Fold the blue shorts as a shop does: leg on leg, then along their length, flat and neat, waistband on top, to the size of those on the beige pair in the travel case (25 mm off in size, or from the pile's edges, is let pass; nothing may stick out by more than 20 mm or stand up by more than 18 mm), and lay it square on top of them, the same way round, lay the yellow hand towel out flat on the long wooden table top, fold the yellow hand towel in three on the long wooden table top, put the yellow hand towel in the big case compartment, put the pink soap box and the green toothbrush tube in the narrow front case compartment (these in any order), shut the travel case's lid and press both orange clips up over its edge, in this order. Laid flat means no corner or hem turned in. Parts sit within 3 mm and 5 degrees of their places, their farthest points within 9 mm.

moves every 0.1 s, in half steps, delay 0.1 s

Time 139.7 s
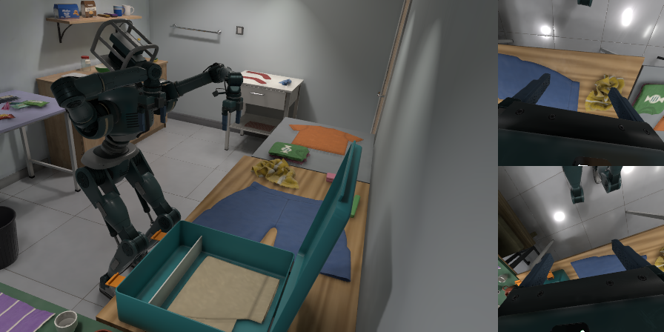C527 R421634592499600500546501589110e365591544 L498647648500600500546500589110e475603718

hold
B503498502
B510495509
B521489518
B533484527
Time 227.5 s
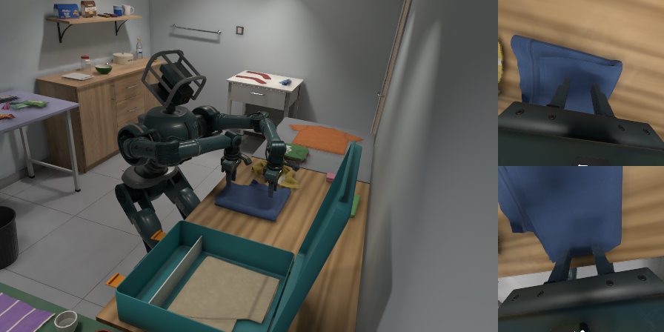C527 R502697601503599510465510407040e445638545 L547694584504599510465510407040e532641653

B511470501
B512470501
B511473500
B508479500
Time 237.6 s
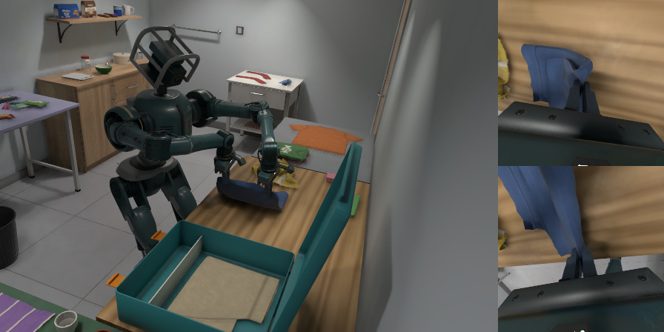C527 R497689589507598519466521408008e441624525 L542688572509598519455521413007e528623635

R501442505493500503500 L501440503493498503500
R501430503491500504500 L499430502491498504500
R501426503491500504500 L499426502490500505500
R500428500491498504500 L502426501491500504500
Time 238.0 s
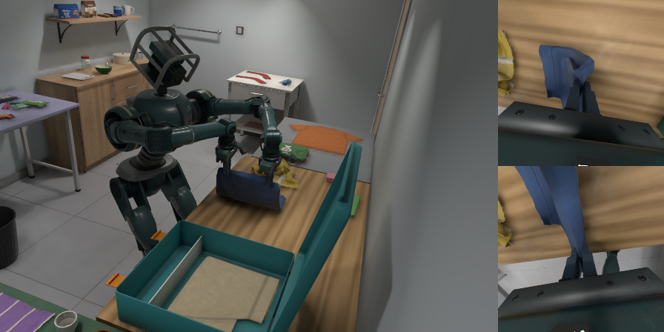C527 R497676589505599514465515407008e442618527 L542675572506599513455515412007e529618639

R501428498491496504500 L503426502492498505500
R500426496491494504500 L505426503492494505500
R501426491491492504500 L508424502491492504500
R503426488491492504500 L511424502490490501500
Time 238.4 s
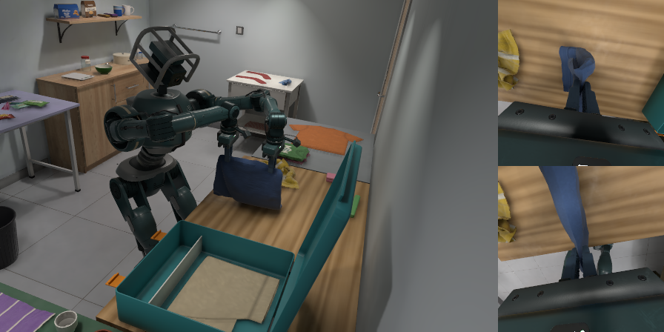C527 R498661589503600507468508406008e443609531 L543660573503600507456508410007e529612643

R505428484491490504500 L512426500490490501500
R506430483491488504500 L510432499492488502500
R505438480492484502500 L509438496492484502500
R505442473490480501500 L508440495490480501500
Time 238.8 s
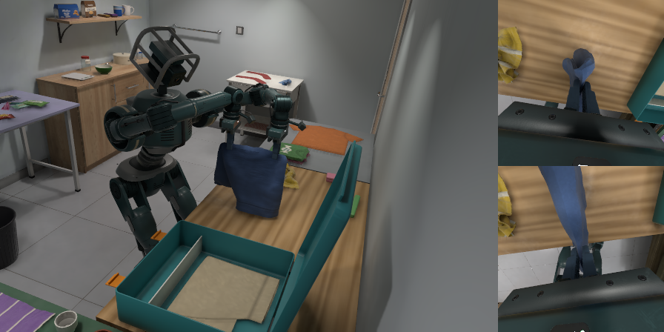C527 R499646585500600501475501403008e443602535 L545645573501600501464501407007e528606644

R504444463490474501500 L506442494490474501500
R505444454488470500500e482470506 L505442491491470499500
R504446444489470498500e471458506 L505446489491470499500
R504448437489470498500e465454504 L505448489489470498500
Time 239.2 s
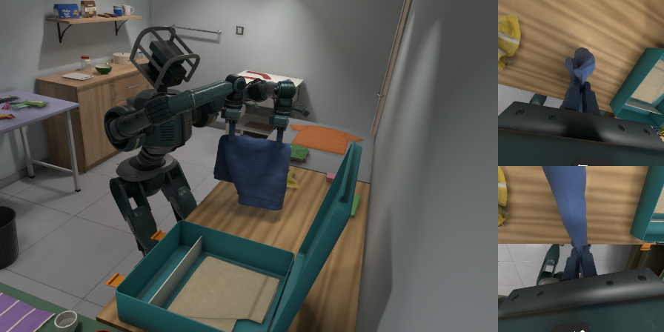C527 R500635577500600494494494400008e441597537 L546633572501600494482494402007e525602644

R504452432491468499500e468464502 L504454490488468500500
R505458430488468500500e468468502 L504458490488468500500
R504466428488468500500e473480498 L502466489490470501500
R506472429489468498500e480492490 L500470488491470499500
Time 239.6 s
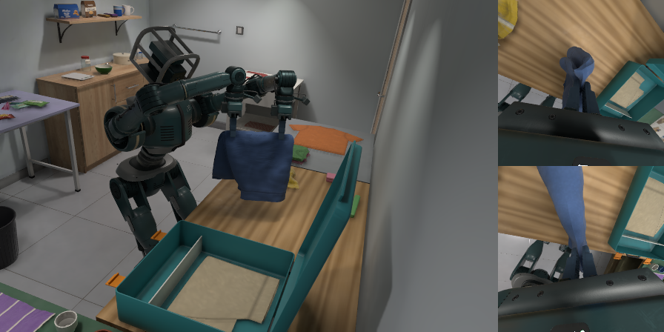C527 R501625563502599487516487402008e434589538 L547624570503599487505486401007e523598643

R508480430490468496500 L498478487492468498500
R508484432490468496500 L497484486490468496500
R509488435490468496500 L492488486491468495500
R512488435491468495500 L492488483491468495500
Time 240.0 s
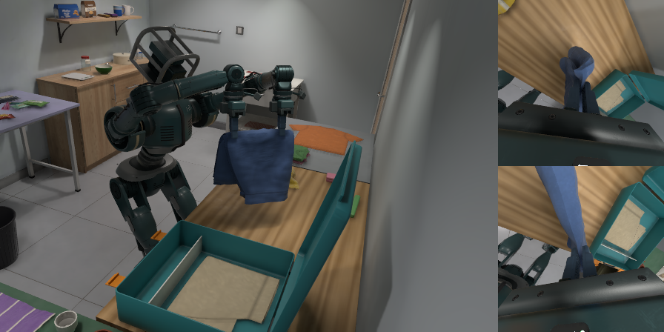C527 R502621548508598482538481409008e430589535 L546620567509598481526480406007e521595643

R513490433493468493500 L487492478491468495500
R512490430493468493500 L485492475491468495500
R512492430490468494500 L482492472491468495500
R512494430490466494500 L478492470491468495500
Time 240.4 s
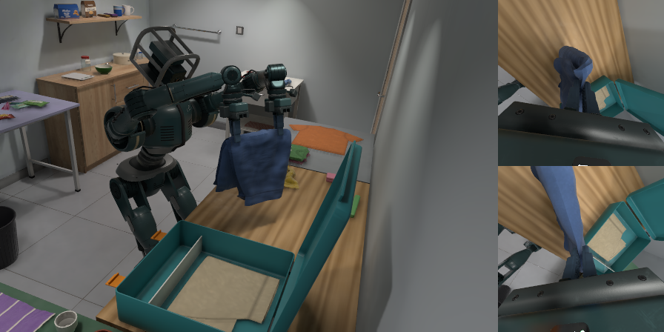C527 R505619534516597480557474422008e427591531 L543618562517596479546473416007e519593642

R515494429491466495500 L477494469491468495500
R514496436491470495500 L476496471491470495500
R511496448493478496500 L479496478493476496500
R506498466495484497500 L486498484497486498500
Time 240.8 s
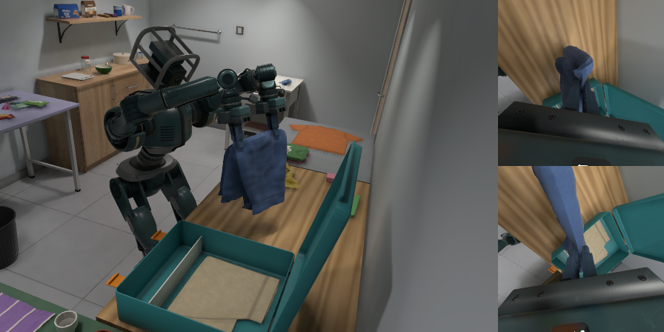C527 R507619520524595479571468438008e425594527 L539617556525594478563467430007e515591639

R504498486 L494498494498494499500
L500500500
hold
hold
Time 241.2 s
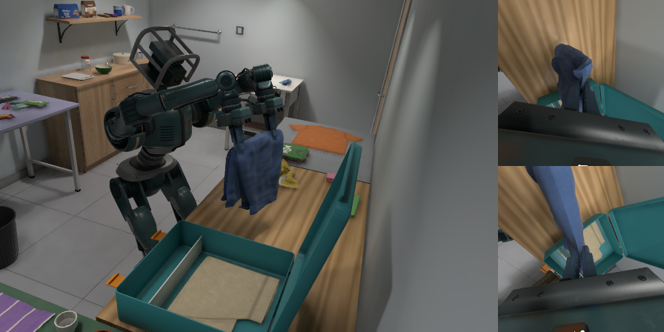C527 R508619517526594479574466442008e424595526 L537617555527594478565465433007e513590637

hold
hold
hold
hold
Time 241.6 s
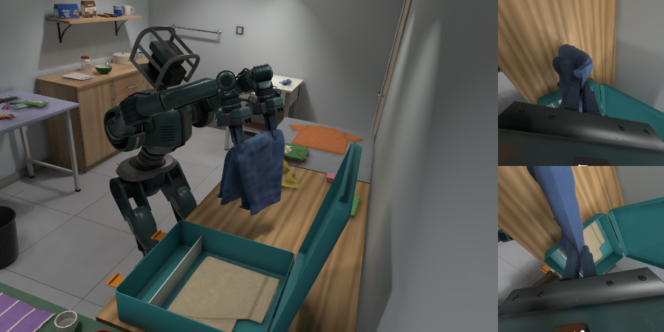C527 R508619517526594479574466442008e424595526 L537617555527594478565465433007e513590637

hold
hold
hold
hold
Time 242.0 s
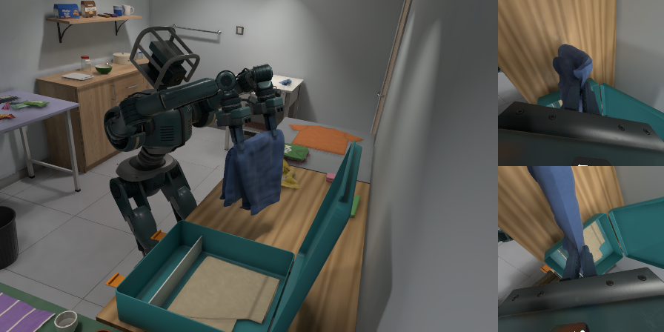C527 R508619517526594479574466442008e424595526 L537617555527594478565465433007e513590637

hold
hold
hold
hold
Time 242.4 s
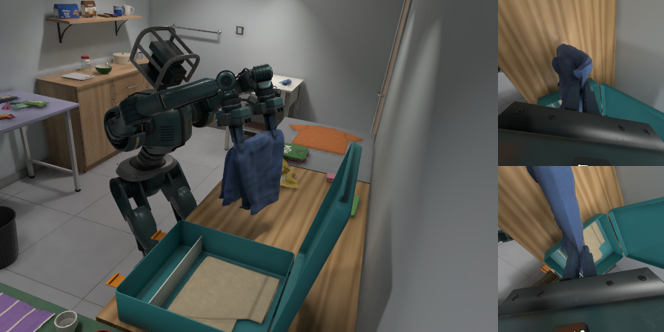C527 R508619517526594479574466442008e424595526 L537617555527594478565465433007e513590637

hold
hold
hold
hold
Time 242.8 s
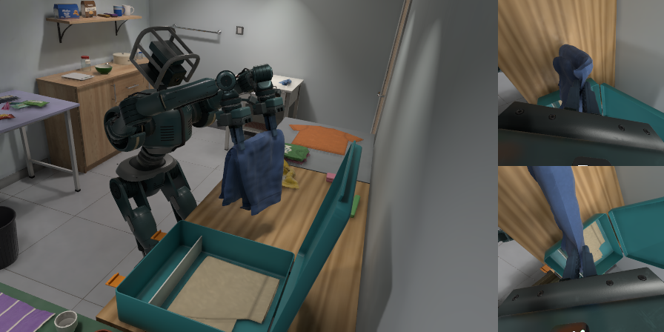C527 R508619517526594479574466442008e424595526 L538617555527594478565465433007e513590637

hold
hold
hold
hold
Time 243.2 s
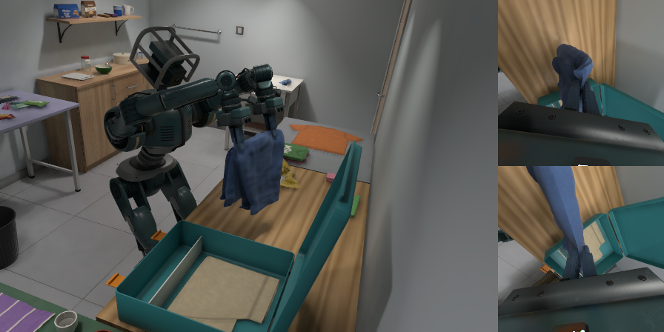C527 R508619517526594479574466442008e424595526 L537617555527594478565465433007e513590637

hold
hold
hold
hold
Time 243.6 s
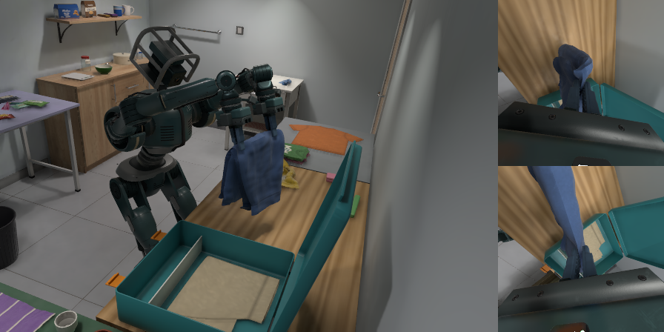C527 R508619517526594479574466442008e424595526 L537617555527594478565465433007e513590637

hold
hold
hold
hold
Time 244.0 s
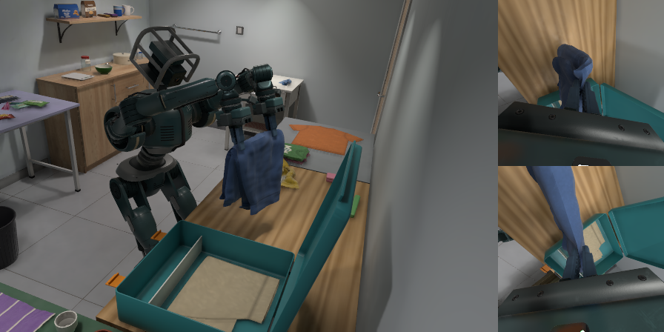C527 R508619517526594479574466442008e424595526 L537617555527594478565465433007e513590637

hold
hold
hold
hold
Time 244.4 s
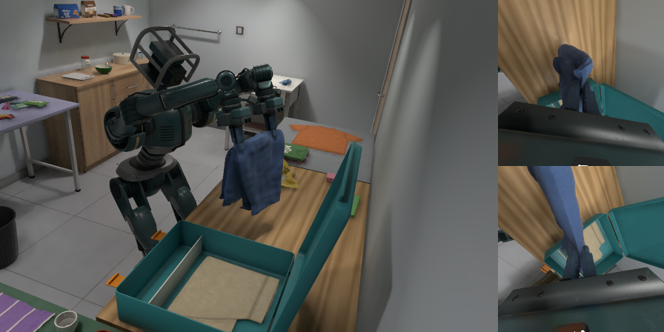C527 R508619517526594479574466442008e424595526 L537617555527594478565465433007e513590637

hold
hold
hold
hold
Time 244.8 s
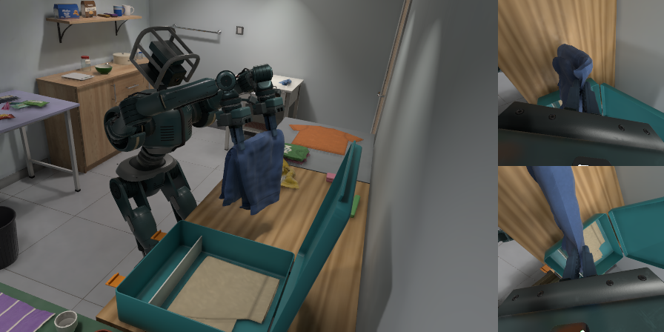C527 R508619517526594479574466442008e424595526 L537617555527594478565465433007e513590637

hold
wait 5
B501497501
B502493503
R499500497 B503490504
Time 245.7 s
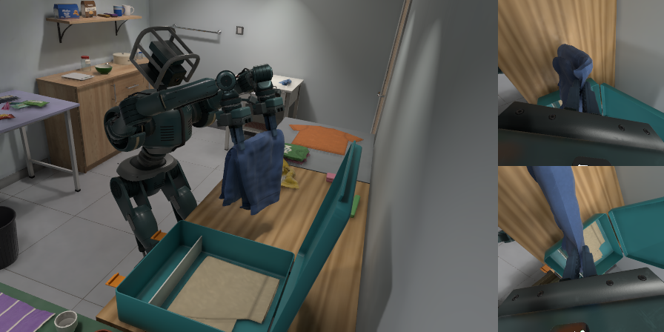C527 R508618517526594479574466442008e424595525 L538617555527594478565465433007e513590637

B504487505
B505484506
B506481508
B507478509
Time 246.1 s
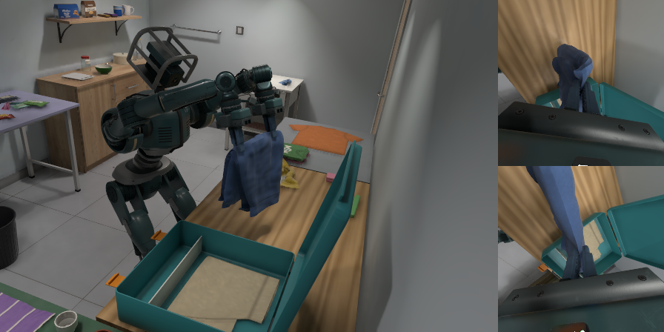C527 R508619513527594479575466443008e424595520 L537617551527594478566465434007e511590633

B507475510
B508473510
B509471511
B510469512
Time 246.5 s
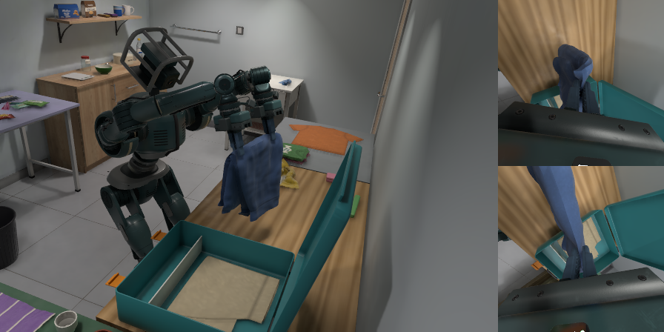C527 R508619506527594480576466445008e424595511 L535617545528594479568465435007e508590626

B510467514
B511465514
B512463515
B512462515
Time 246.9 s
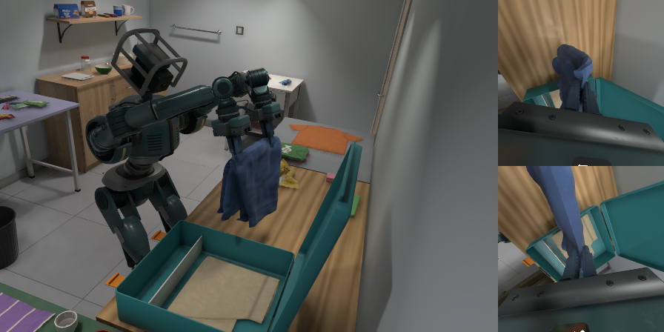C527 R508619496528594481578466448008e423595498 L534617536529594480570465438007e503590616

B512461515
B512460516
B513459516
B513459516
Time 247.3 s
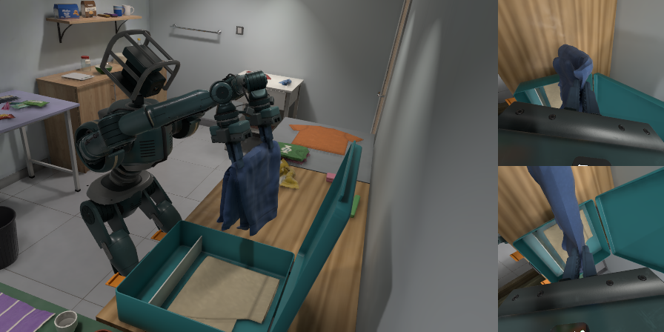C527 R508619484529594482581466451008e424595482 L532617525530594482573465441007e498590604

B513459516
B513459516
B513459516
B512460516
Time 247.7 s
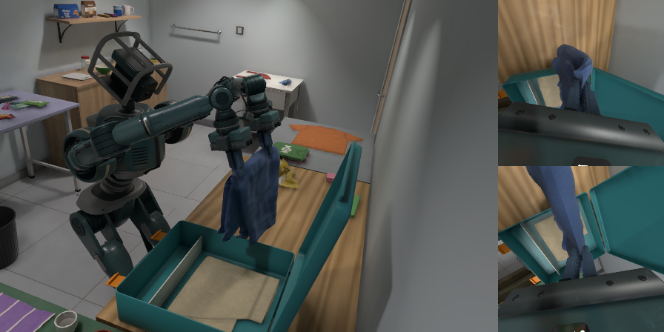C527 R509619472530594484583466455008e425595466 L531617514530594483576465445007e493590591

B512461516
B512463515
B512464514
B511465514
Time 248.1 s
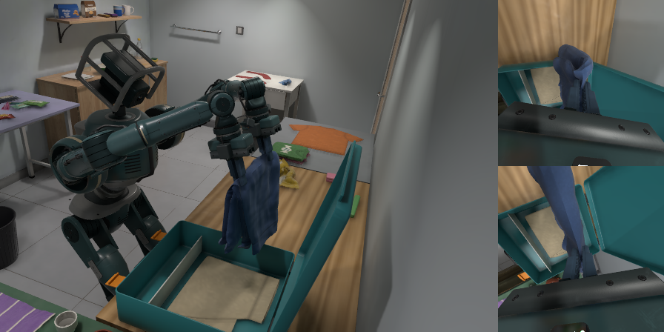C527 R510619460530594485585466459008e427595450 L531617503531594484578465448007e489590578

B510467513
B509469512
B509471511
B508474511
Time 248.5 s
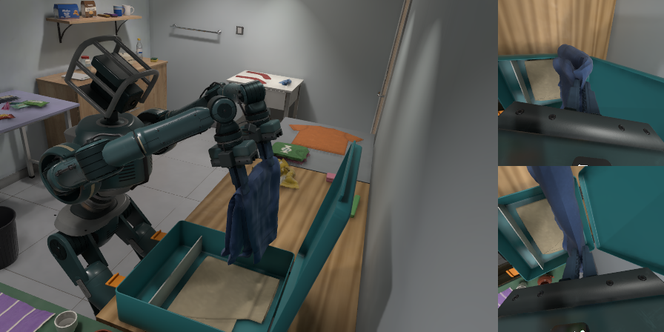C527 R512619450531594486586466462008e429595437 L531617494532594486580465451007e487590567

B507476510
B506479508
B506482507
B505485506
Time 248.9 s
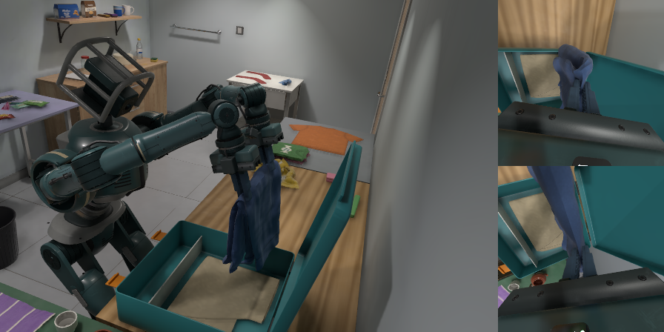C527 R513619443531594487587466465008e431595427 L531617487532594487582465454007e485590559

B504488505
B503491504
B502494502
hold
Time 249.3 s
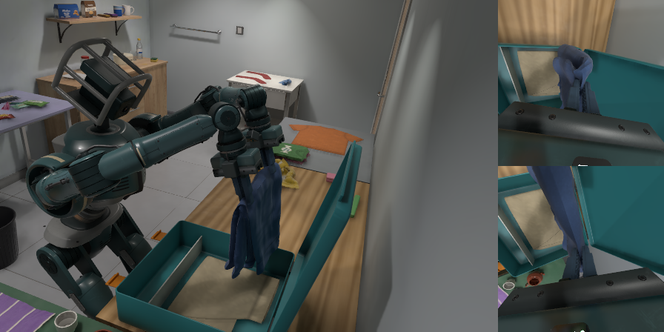C527 R514619439531594488588466466008e432595422 L531617483532594487582465455007e484590555

hold
hold
hold
hold
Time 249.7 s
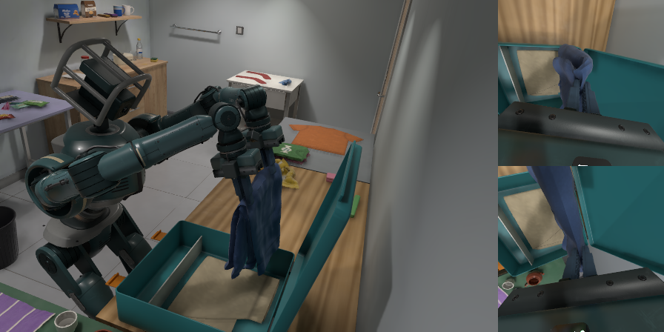C527 R514619439531594488588466466008e432595422 L531617483532594487582465455007e484590554

hold
hold
hold
hold
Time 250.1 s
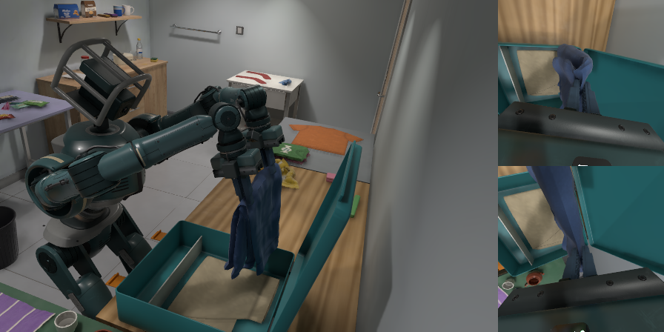C527 R514619438531594488588466466008e432595422 L531617483532594487582465455007e484590554

hold
hold
hold
hold
